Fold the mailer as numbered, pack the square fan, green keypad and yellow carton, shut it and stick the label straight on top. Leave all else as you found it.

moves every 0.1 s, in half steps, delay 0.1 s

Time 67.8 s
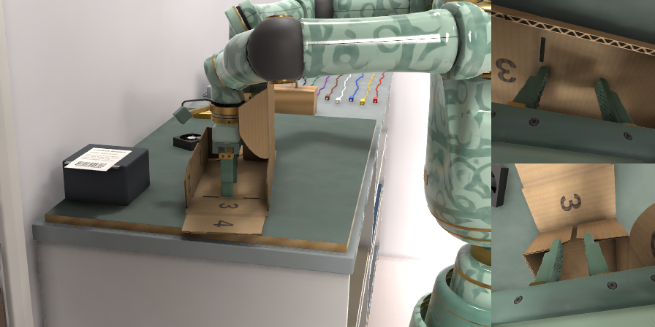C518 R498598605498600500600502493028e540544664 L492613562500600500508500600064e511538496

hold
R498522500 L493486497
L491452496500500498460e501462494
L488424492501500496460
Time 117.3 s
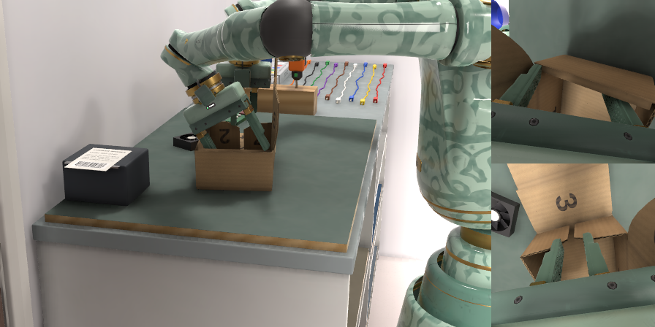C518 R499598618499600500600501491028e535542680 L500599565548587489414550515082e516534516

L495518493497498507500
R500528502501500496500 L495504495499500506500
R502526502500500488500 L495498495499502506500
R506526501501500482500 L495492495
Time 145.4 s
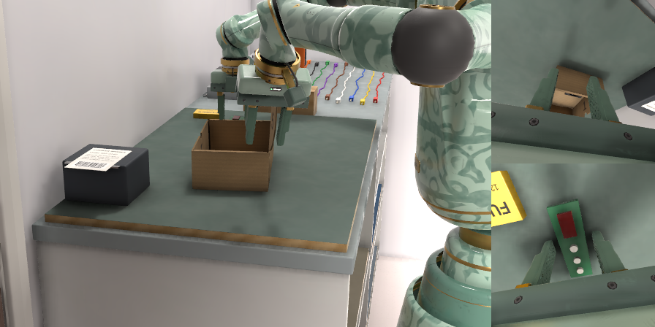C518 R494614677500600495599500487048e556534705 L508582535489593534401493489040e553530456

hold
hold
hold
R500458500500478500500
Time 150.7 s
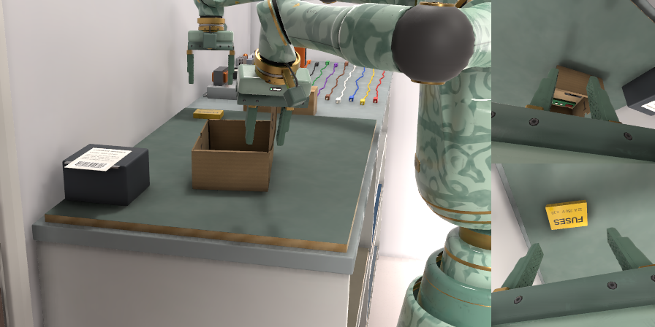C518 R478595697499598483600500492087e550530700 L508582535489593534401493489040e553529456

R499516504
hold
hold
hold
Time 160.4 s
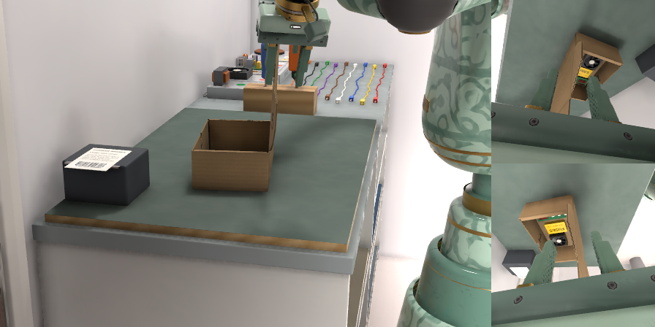C518 R519561628491594466600507495045e566511705 L516560550490593534401493490040e550516465

R502500500500500500496
R500504500 L498502500500502498500
R497522493502498498500 L489522506499504494500
R493544483501496496500 L480544514498506492500
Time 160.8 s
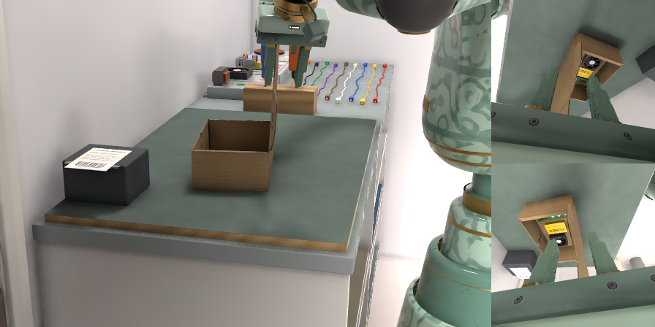C518 R519563627492594467600507496041e565512704 L515562551492594534401495491040e549517466

R492554477501496494500 L483554520497504494500
R494552479503496493495 L492550522497502496495
R498530488 L501528514
R499508496500500500495 L501506504500500502495
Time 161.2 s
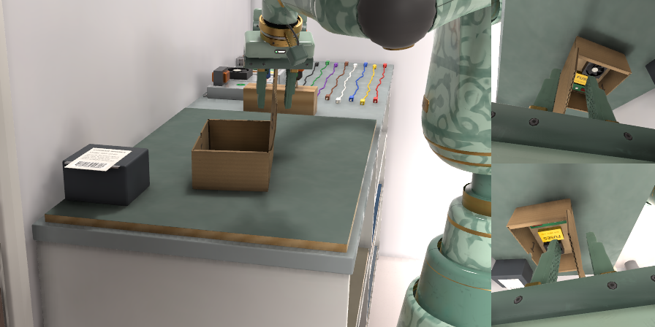C518 R517573623497595468600502499036e560517700 L512572554496594533400499493035e545522471

hold
R502498500500500500495 L502498500498500500495
hold
R500498500500500500495 L500500500500500500495
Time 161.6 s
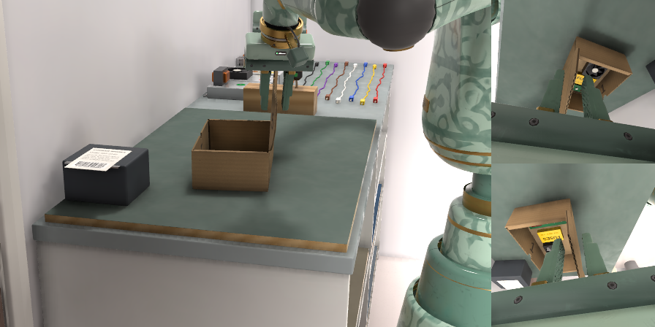C518 R517573623497595468600502498026e560517699 L512572554496595532400498493025e545522471

hold
R502498500500500500495 L502498500500500500495
hold
R500500502500500500495 L500498500500500500495
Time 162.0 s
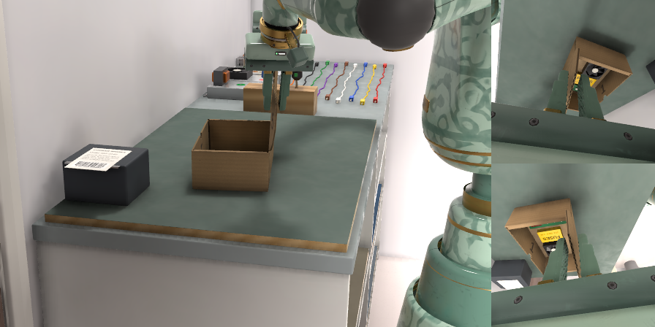C518 R517573623497595468600502498016e560517699 L512572554496595532400498493015e545522471

L500500500
R502500500500500500497 L500500500500500500497
hold
R502498500500500500497 L502498500500500500497
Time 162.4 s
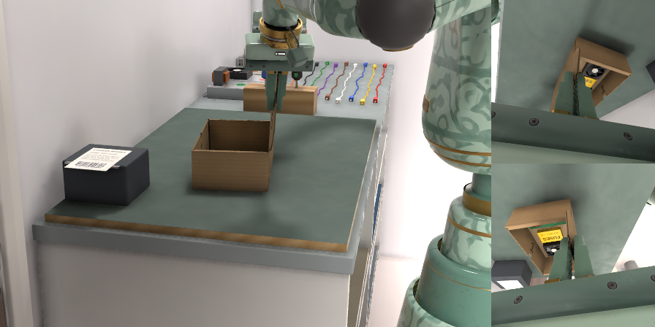C518 R517573623497595468600502498006e560517700 L512572554496595532400498493003e545522471

hold
R500498500500498502500 L500498500500504500500
R496498499500484502500 L494498501500520500500
R492498500500472500500 L488500502500538500500
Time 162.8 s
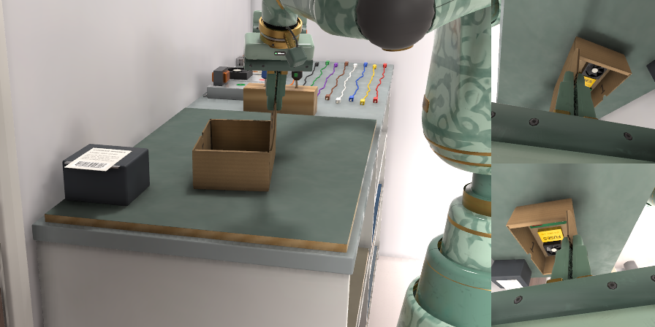C518 R517573623498595468600503503002e560517699 L512572554498595532400498500002e545522471

R494500499500480500505 L486500503500546500505
R496500499500488500500 L484500503500550500500
R491500496500466500500 L483500505498562500500
R482498493502438502500 L480500510498572500500
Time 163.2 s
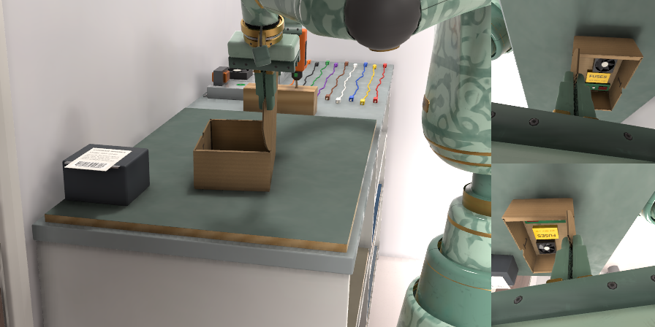C518 R515573623506595468597502523002e557518696 L508572555511595530408498539002e541523477

R475498488502420502500 L476500515498580500500
R475498485502416502500 L479500518498584502500
R480498479501416506500 L484500521499584506500
R483498477498420511500 L486500523504578509500
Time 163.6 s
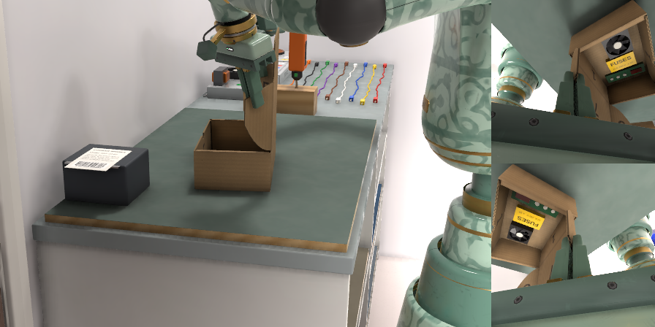C518 R510573620521595476572502570002e550519688 L504572558524595519442498581002e535523487

R485500474487430515500 L488500525516570511500
R485502474472440514500 L489502527530558508500
R483504475457454510505 L487506525543544502505
R479506478448468504505 L482508524552532496505
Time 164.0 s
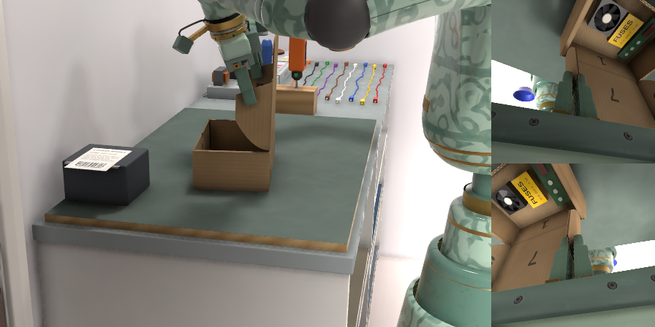C518 R507573615525593472525521594007e546524679 L501572564530593523491479597007e532528497

R476510482443484503505 L479512520556516493505
R477514486441496501505e524554510 L478516514558504493505
R472520491447506502505 L474522511552494494505
R467528496456512504505 L469528508542488496505
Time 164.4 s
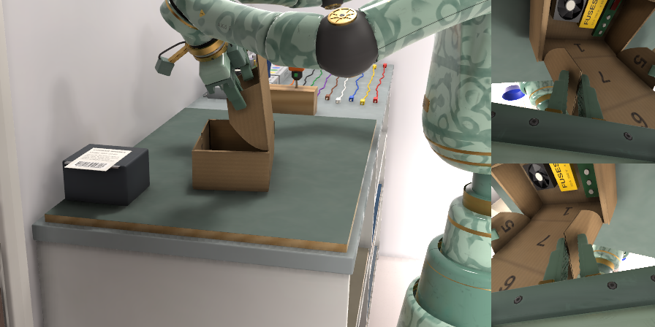C518 R502574613529578444520553583016e548532679 L497573567537578550496447585015e534536497

R465532499468512504505 L466532504532486498505
R466534503479512506505 L466534503521486502505
R470532504489512506505 L469532500511488504505
R474530505496512503505 L475530499503490504505
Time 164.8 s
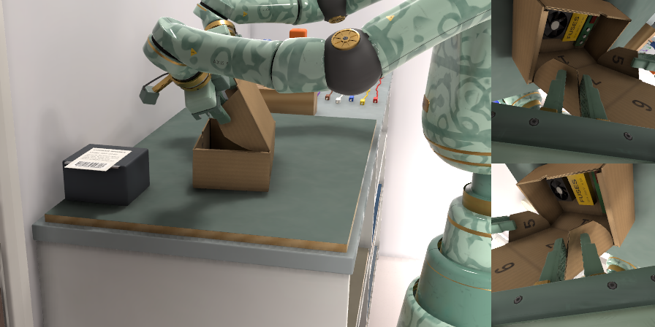C518 R494580613522566428524568569022e550540677 L489579568534566567488432573021e537543500

R481526506502510502500 L481526496498490502500
R487520507504508501500 L485520495496490503500
R495512505502506502500
hold
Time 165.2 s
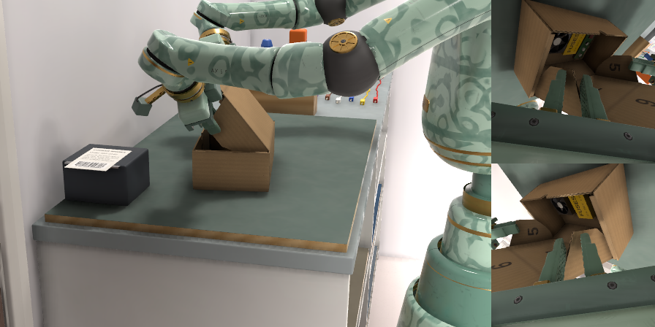C518 R490584614517567428528567569022e550541674 L485583568529567568484433573021e537544502

hold
R502504502500500502508 L502504498500500500508
L502504498500500500515
hold
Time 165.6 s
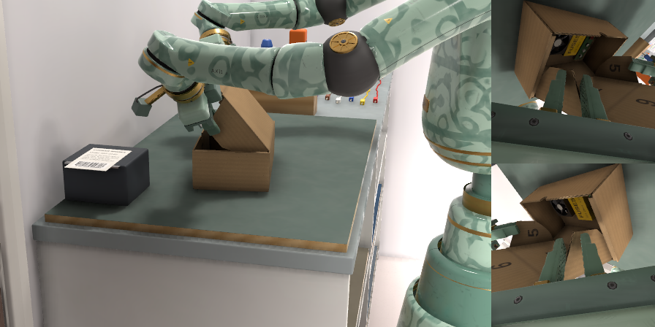C518 R490584614516567428528567569022e550541675 L485584568529567568485433573035e537544502

L499494494
L488470472
L478444449496494501500
L484428458484474503500
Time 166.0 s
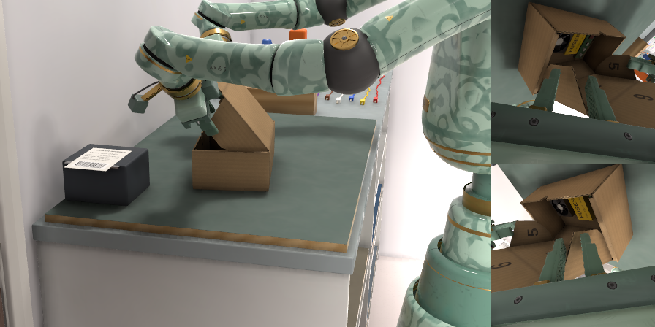C518 R490584614516567427528567568022e550541675 L483580564528567568484433573035e536543501

L496422480473454507500
L507418497467442506500
L511416504466438503500
L515430526465438499500
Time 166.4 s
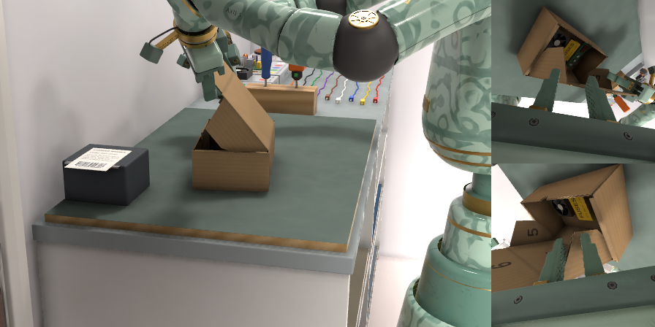C518 R490584614516567428528567568022e550541675 L483563559502581558460448575035e539535487

L522448549464438495540
L525472568465438488500
L527490576466436484500
L527500578470436481500
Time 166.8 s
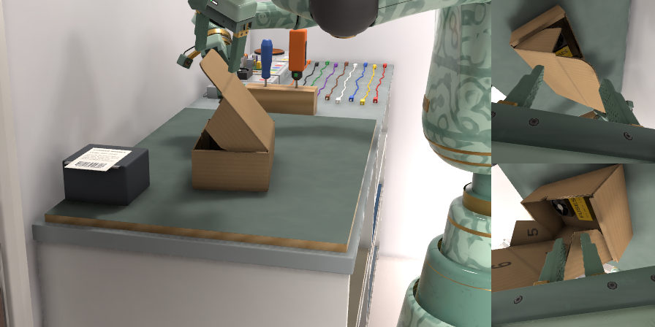C518 R490584614516567427528567568022e550541675 L488554571486594531425470559075e533521490

L530502580471436479500
L534502581473436475500
L536502581478438472500
L527512554486458480500
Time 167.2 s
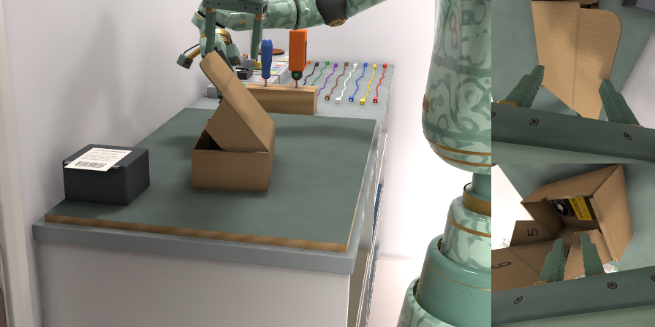C518 R490584614516567427528567568022e550541675 L494555588495600504402494520075e525507515

R504504501500500500516 L514528520
L506526501
R502502498 L504510497502500500500
hold
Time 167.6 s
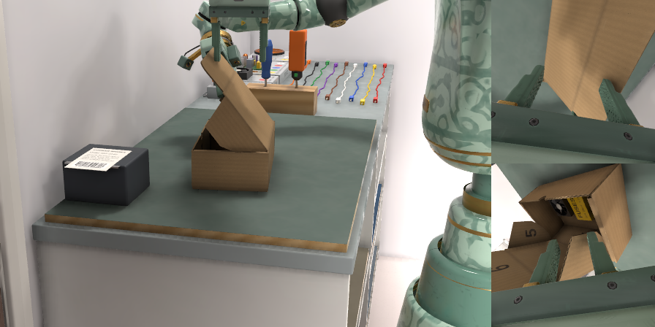C518 R490585614516567427528567568038e550542675 L497559593500600499400500508075e525506526

hold
hold
R494470530
R488448555498500502462
R490476541484502513500
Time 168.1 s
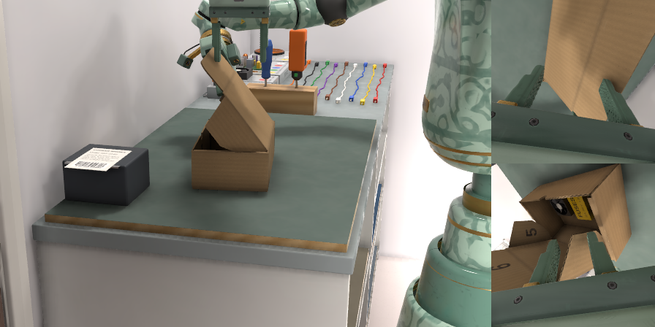C518 R489580618516567427528568568034e550539678 L497559593501600500400501508075e525506526

R492518512470504524500
R494538499463506530500
R493538497461508532500
R496538499461508530500
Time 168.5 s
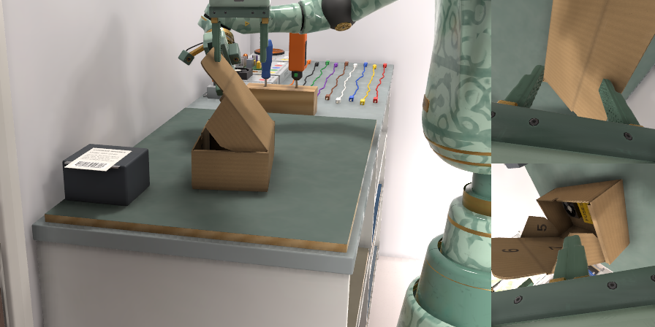C518 R487583622505554416518582554000e556546680 L497559593501600500400501507075e525506526

R495536495465506527500e523554463
R496530478477504517500e511542453 L500500500
R498526460e501528455
R498518456e497518462
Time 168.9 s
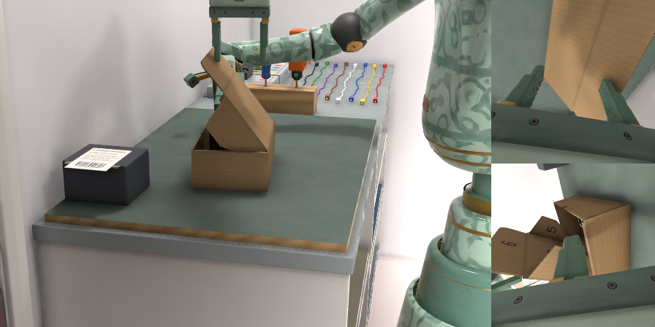C518 R486591619492531405503595531000e561558670 L497559593500600500400501507075e525506526

R499518464e496512468
R500518478
R500518490
R502512498
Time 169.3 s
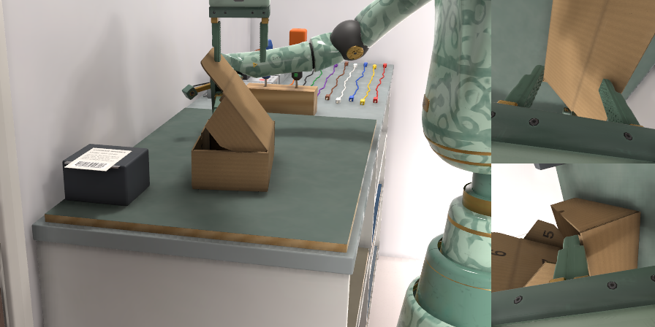C518 R485594612492531405503595531000e560560665 L497559593500600500400500508075e525506526

hold
hold
R502510498 L478518502
L458534504
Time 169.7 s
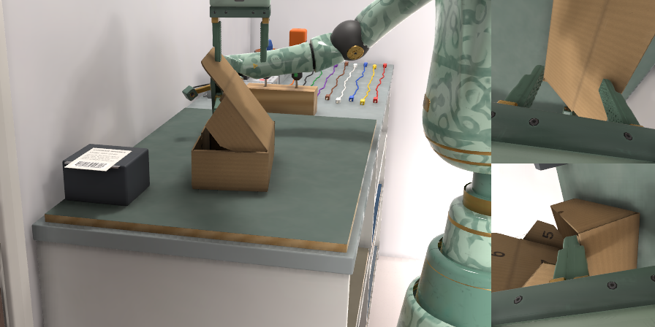C518 R485595612492530405503595530000e560560665 L497559593500600500400500508075e525506526

L460534504
L472526501500500502500
L478526500
L480528500
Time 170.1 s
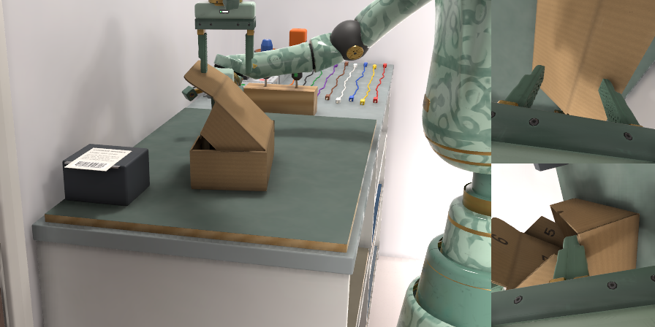C518 R485595612492531405503595530000e560560665 L490565594500600500400500508074e525511530

L482532499
L485534499
L491534498
L498536498
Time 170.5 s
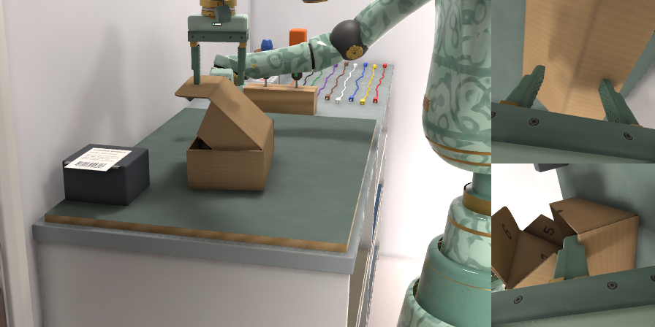C518 R485595612491531405503595531000e560560665 L486572594500600500400500508074e526515533

L506538499
L514536497
L520534498
L522530498500500498490
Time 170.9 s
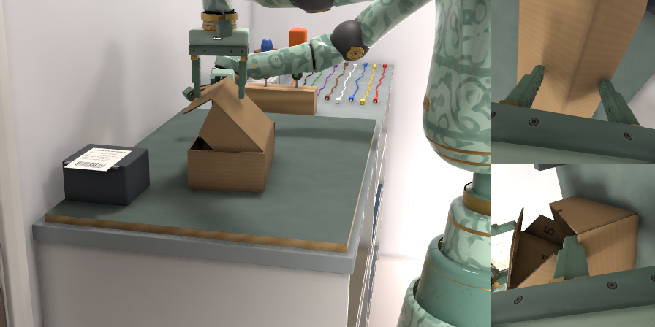C518 R485595612492531405503595530000e560560665 L487578594499600500400499508075e526518532

L518524499
L516520499
L518520499502500498497
L520518498
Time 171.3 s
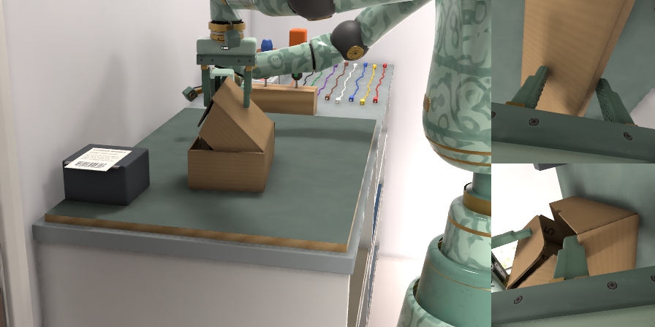C518 R485595612492531405503595530000e560560665 L491582593499600500400499508065e526521530

R498498502502498500500 L516514499
R498486511
R501472545500498500500
R503462577502502500524 L502504500
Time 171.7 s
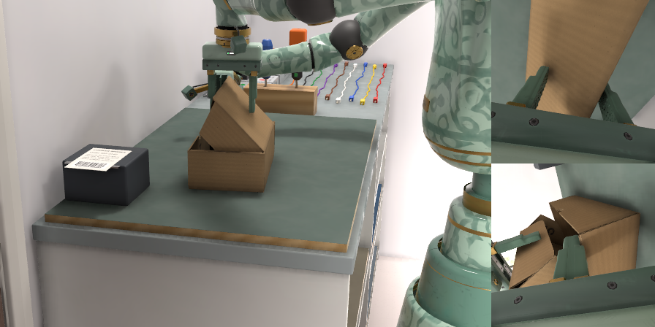C518 R485593614493531405503595531000e560559668 L493584593500600501400500508065e526522528

R501472567517518495500 L498510498
R501488536532536488500 L496516499
R500490522539546482500 L494520499
R501490524539550478500 L492522500498498502500
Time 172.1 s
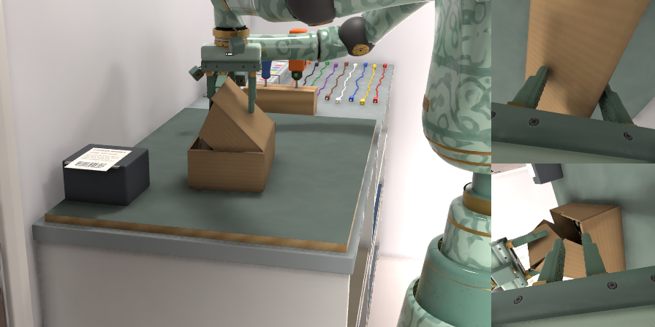C518 R485589625482544412513590542024e567560679 L493584593501600501400501508065e527522529

R503488526538552474500 L490522500
R507488523535552469500 L487522498
R510486522530554466500 L485520499
R516486521527554462500 L485520499498500502506
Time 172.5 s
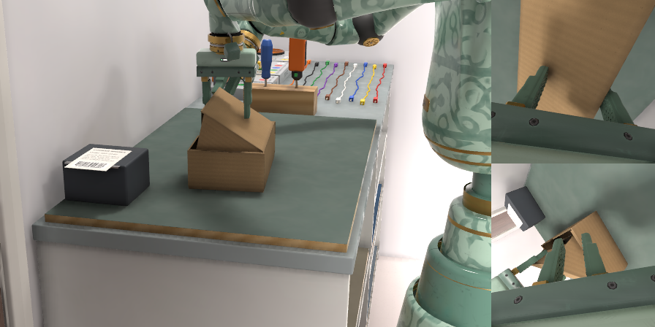C518 R486586630464571439548570554024e573554691 L491587594501600501400501508066e527524531

R520488517522554457500 L487524498
R521488514518554454500 L492528500499498504527
R526486509511554453500 L487528498
R530484506507554452500 L482526499
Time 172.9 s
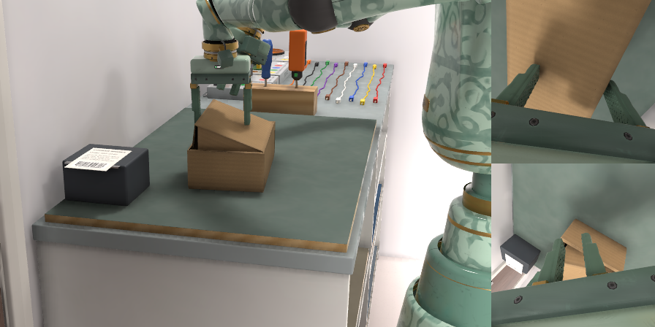C518 R491584634471590467584541536024e566545692 L488591594502600500400502507099e528526534

R531486502501552451500 L484524499
R531486500496552450500 L490522500
R522488498497536464500 L496488499
R508494498499516484500 L496442499
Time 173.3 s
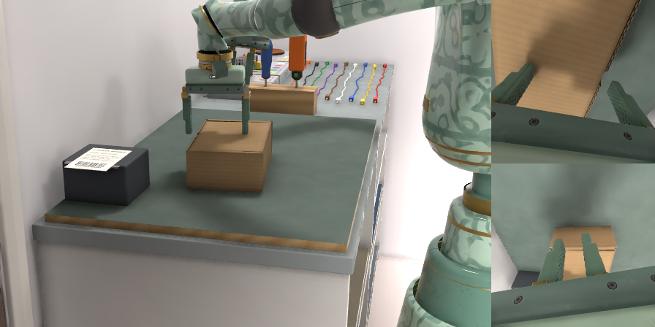C518 R498580636496597476600504496024e558536690 L485595594502600500400502507100e529528538

L498438500
L500468500
hold
hold
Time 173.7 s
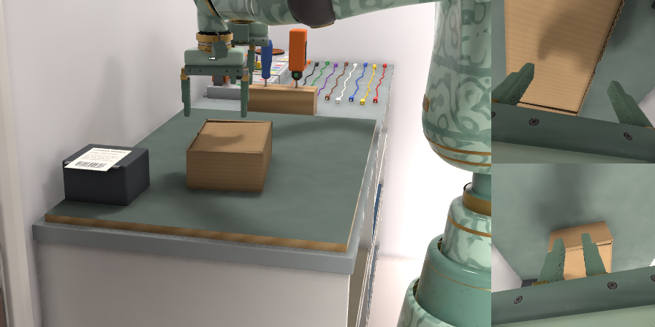C518 R498580635498597476600500492024e558536690 L485586594500600500400500507100e528524535

L478494461492522514468
R502498500 L456490421483542528500e490486437
L447488404482548532500
L445488407484550532500
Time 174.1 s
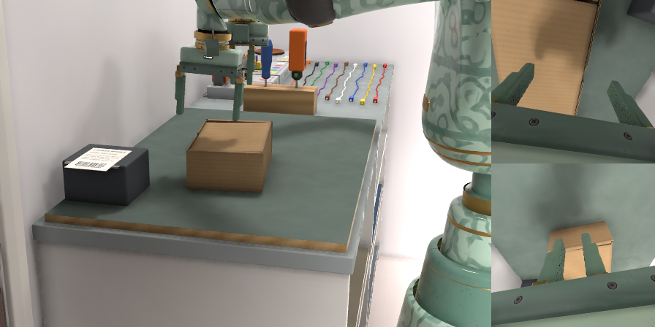C518 R498580636499597476600500492024e558536690 L480585586490599495403491523100e527522529

L444486409486550535500
L446486413491548536500
L446486413495548536500
L447486415497548537500
